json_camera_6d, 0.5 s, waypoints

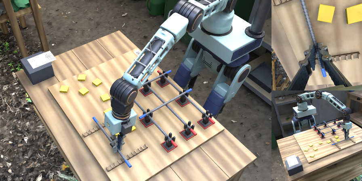R -70 209 1157, -12 73 67, 82 -31 49, 9. Base. Camera 1893, 0 -68 -73
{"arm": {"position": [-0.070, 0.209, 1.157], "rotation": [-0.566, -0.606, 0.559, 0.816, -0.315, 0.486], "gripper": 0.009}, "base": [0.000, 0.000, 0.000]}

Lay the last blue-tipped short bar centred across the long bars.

{"arm": {"position": [-0.021, 0.160, 1.127], "rotation": [-0.722, -0.512, 0.466, 0.687, -0.445, 0.574], "gripper": 0.000}, "base": [0.000, 0.000, 0.000]}
